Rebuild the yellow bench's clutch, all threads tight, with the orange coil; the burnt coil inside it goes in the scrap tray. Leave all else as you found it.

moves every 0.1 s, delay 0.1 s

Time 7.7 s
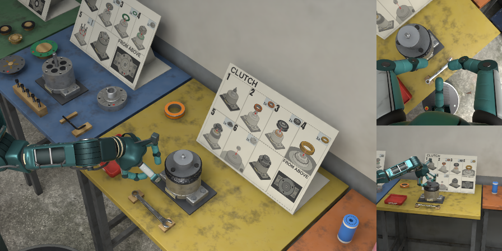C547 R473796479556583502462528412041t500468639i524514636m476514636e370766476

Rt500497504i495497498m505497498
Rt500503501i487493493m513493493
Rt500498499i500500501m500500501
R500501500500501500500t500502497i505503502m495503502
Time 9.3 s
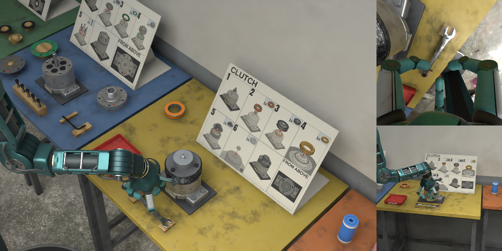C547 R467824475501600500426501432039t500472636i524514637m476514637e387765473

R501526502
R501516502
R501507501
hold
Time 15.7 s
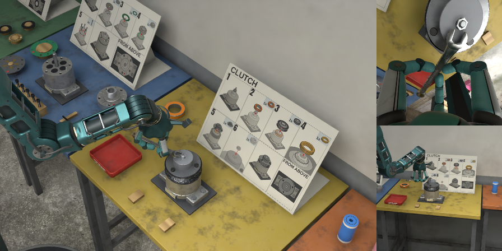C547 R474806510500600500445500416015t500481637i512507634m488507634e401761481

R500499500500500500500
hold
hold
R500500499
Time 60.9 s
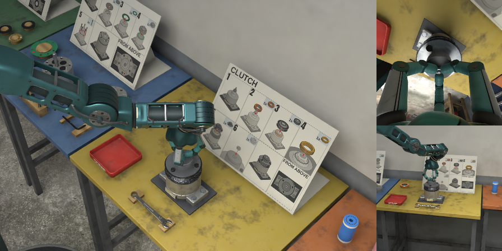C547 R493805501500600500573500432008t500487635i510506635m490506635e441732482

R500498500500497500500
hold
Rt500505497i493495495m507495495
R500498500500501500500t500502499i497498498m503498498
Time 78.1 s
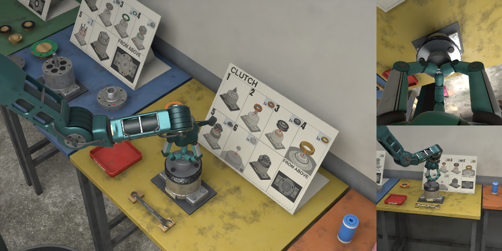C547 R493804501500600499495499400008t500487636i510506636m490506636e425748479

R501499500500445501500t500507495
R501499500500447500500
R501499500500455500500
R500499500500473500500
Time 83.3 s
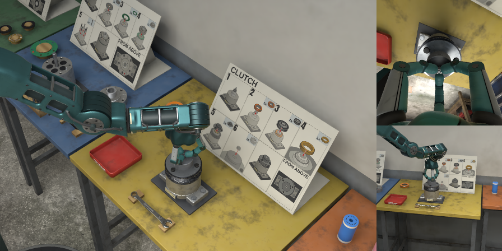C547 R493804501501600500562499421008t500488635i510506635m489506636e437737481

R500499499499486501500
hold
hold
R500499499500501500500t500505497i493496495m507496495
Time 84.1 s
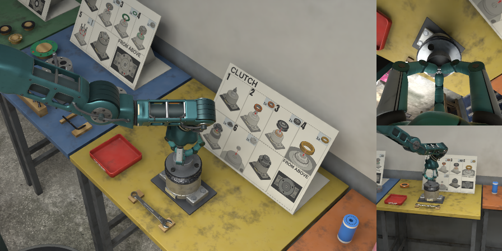C547 R493804501500600500574499433010t500486636i511507636m488507636e443730483

R500501499500544500500t500498499i502501499
R500501499500554500500t500498499i503501500m498501500
R500500500500556500500t500498499
R499500500501556499500
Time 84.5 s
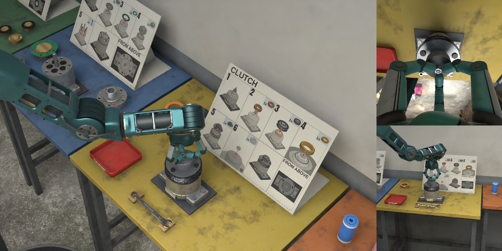C547 R494804500500600499521499402015t500483636i513508635m487508636e433741480

R499500501501556499500
R499500501500556500500t500500501m499501500
R499500501500557500500i501501501
R499501501500556499500t500500501
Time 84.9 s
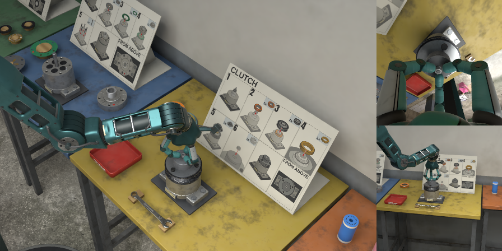C547 R493803501499600500442499418017t500482636i514508636m486508636e420752479

R500501501500552499500
R500500501500533499500
hold
R500500500499502500500
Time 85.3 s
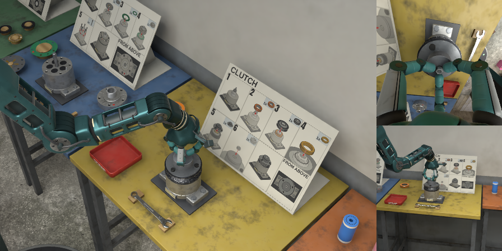C547 R493803501501600500406501465018t500482636i515509636m485509636e413756482

hold
hold
R499501500500498501500t500503500i498499500m502499500
R500500500501497501500t500505500i496498500m504498500
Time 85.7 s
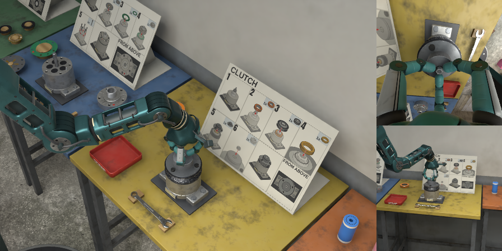C547 R493804501500600499406500466018t500483636i515509636m485509636e412756483

R500500499501497500500t500505500
R500500500500493500500t500504500i496498500m504498500
R500500500499475500500t500499500i496498500m499500500
R500501499500455501500t500500499i499500499m501499499
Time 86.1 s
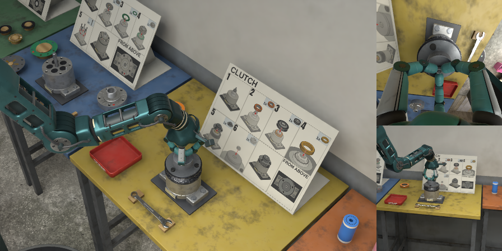C547 R493803501500600500410500456010t500487637i512507637m488507637e413756482

R500501499501446501500t500503497i496497496m505497496
R500501500501444500500t500507496i493496494m509495494
R500500500501444500500t500509495i491495493m511494492
R500500500501443500500
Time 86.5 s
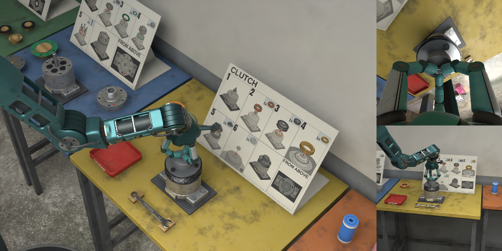C547 R493804501500600500466499406009t500487636i511506635m489507636e420752479

R500500499500443500500t500507496m509494494
R500500499500444500500
R500500499500445500500
R500500499500449501500
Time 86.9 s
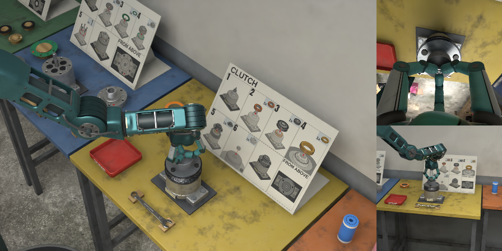C547 R493804501500600500547500411008t500488636i511506636m489506636e434740480

R500500499500466501500
hold
R500500498500498500500
hold
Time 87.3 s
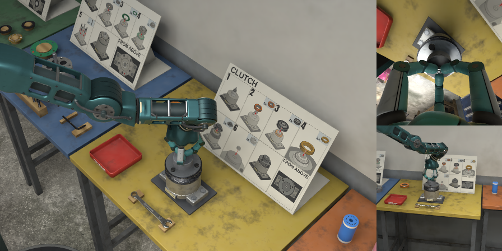C547 R493804501500600500577500437008t500488636i511506636m489506636e444728483

Rt500506497i493496495m507495495
R500500499500502500500t500502499i497498498m503498498
R500500499500503500500t500499500i501500500m499500500
R500500499500504500500t500499500
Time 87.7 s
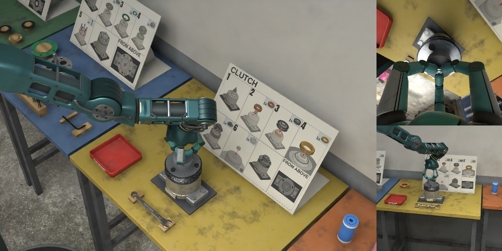C547 R493804501500600500577500436009t500487636i511506636m489506636e444728483

R500500499500506500500t500498500i502501500m498501500
R500501500500523500500t500498500i502501500m498501500
R500501500500543500500t500497500i503502500m497502500
R499500499500553500500t500498499i502501500
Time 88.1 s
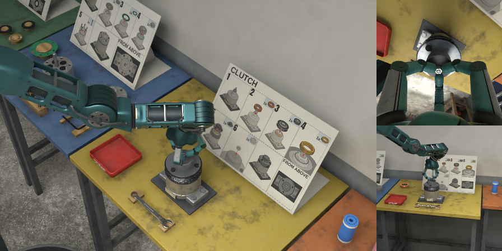C547 R493804501499600500559500419014t500484636i513507636m487507636e441732481

R499499500500556499500
R499500500500557500500
R499501501500556500500
R500500501500556500500
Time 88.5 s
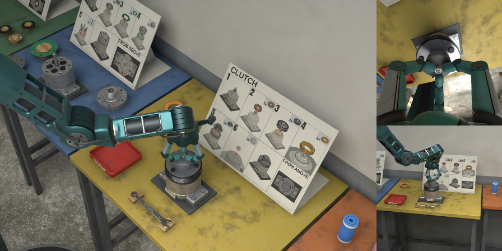C547 R493804500499600500482500402017t500483636i514508636m485509636e426747479

R500500501500556500500t500500501i501500500
R499500501500556499500
R499500500499553499500
R500500501499535499500
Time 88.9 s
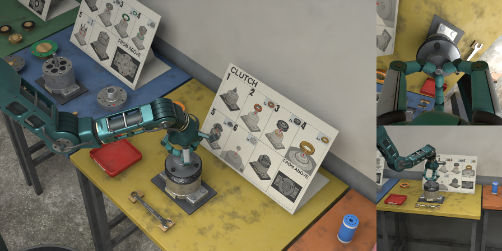C547 R493804501499600500416500446018t500483636i515509636m485509636e415755481

R501500501500514499500
R500501500500503500500
hold
hold
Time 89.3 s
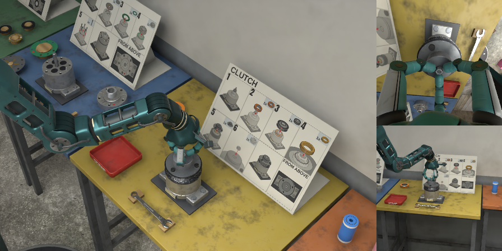C547 R493804501500600500406500466018t500483637i515509636m485509636e413756482

R499500501499498501500t500502500i499499500m502499500
R499500501499497501500t500505500i496498500m504498500
R500500500500496500500t500505500
R500500500500493500500t500505500i496498500m504498500
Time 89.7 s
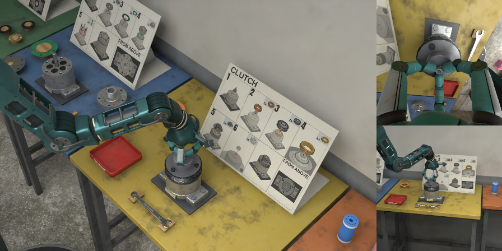C547 R493804501499600499407499463013t500486637i513508636m487507636e413756483

R500500499500475500500t500499500i496498500m501500500
R500500499500456501500t500501499i498499499m502499499
R500500499501446501500t500504497i495497496m506497496
R500500500501444500500t500508494i492495493m510494492
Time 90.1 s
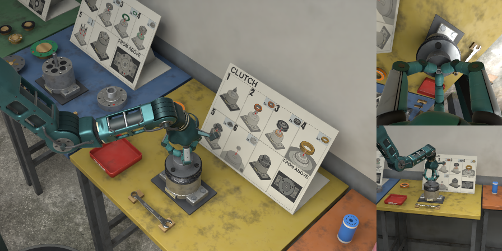C547 R493804501499600499432498427011t500486637i511506637m488507637e416754481

R500500500501443500500t500509494i491495493m510494492
R500500500501443500500
R500499500501444501500m508495494
R500499500500445501500
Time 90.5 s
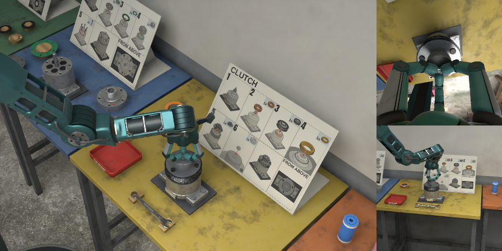C547 R493804501500600499508499400008t500488636i511506635m490506635e427747479

R501499500500446500500m508495494
R501499500501449500500
R500499500501466501500
R500499500500485501500
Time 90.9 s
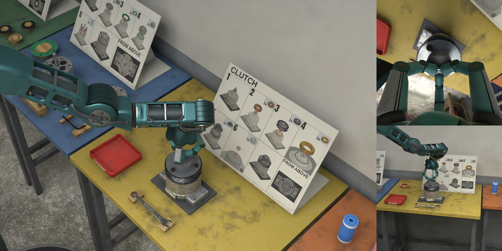C547 R493804501500600500574500432008t500488636i510506635m489506636e441732482

hold
hold
hold
hold
hold
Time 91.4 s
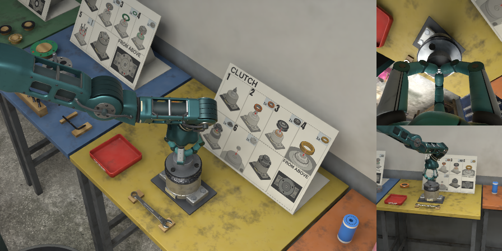C547 R493804501499600500578501437008t500488636i510506635m489506636e445726483

R501498500
hold
hold
R501499500500502499500t500506496i493495494m507495494
R501499500500503499500t500502499i497498498m503498498
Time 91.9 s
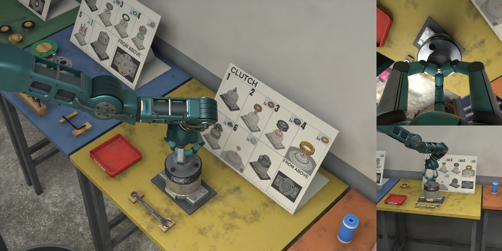C547 R493804501499600499578501437008t500488636i510506636m489506636e445726483

R500499500500503500500t500499500i501500500m500500501
R501499500500507500500t500499500m499500500
R501500499500524500500t500499499i502501499m499501499
R500501499500542500500t500498499i502501500m498501499
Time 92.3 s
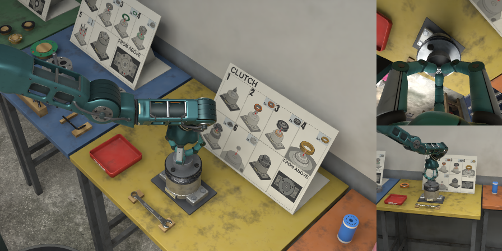C547 R494803501499600499571500429011t500486637i511506636m488507637e443729483

R499500500500552500500t500497499i503502500m498501499
R499500500500555499500m498501500
R499501500500557500500
R499501500500557500500
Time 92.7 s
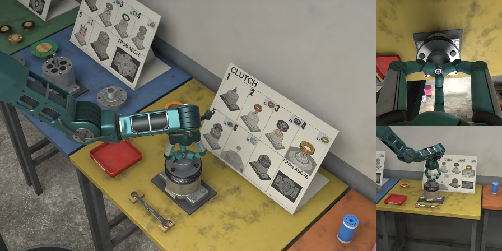C547 R494803501499600499503499400016t500482636i514508636m486508636e431744479

R499500501500556500500i501501500
R499500501499556499500i501501501
R499501501499556499500t500500501m499501501
R499501500499554499500
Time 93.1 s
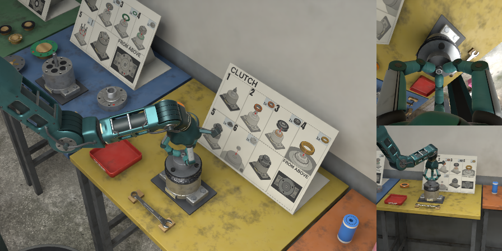C547 R494803501499600499429499430018t500482636i515509636m486508636e418753480

R500500500500536499500
hold
hold
hold
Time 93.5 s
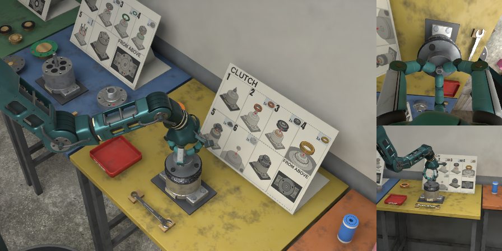C547 R494803501500600500406500465019t500482637i515509636m485509637e413756483

hold
hold
R499501501
hold
R499501500
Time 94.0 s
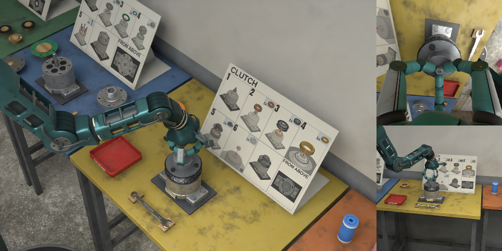C547 R493803501500600500406500465019t500482637i515509636m485509637e413756483

hold
hold
R500499500500499500500t500503500i498499500m502499500
R500500500500498500500t500505500i496498500m505497500
R500500500500497500500t500505500i496497500
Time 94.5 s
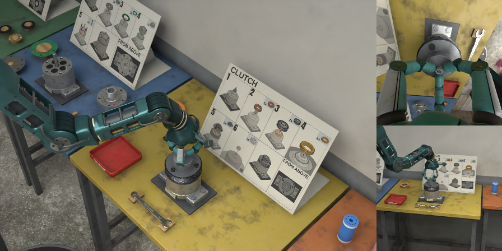C547 R493804501500600500407500464018t500483637i515509637m485509637e413756483

R500500500500494500500t500505500i496497500m505497500
R500499499500479500500t500499500i498499500m501500500
R500500499501464500500t500502497i496498497m505497496
R500500499501457500500t500506495i493496494m508495493
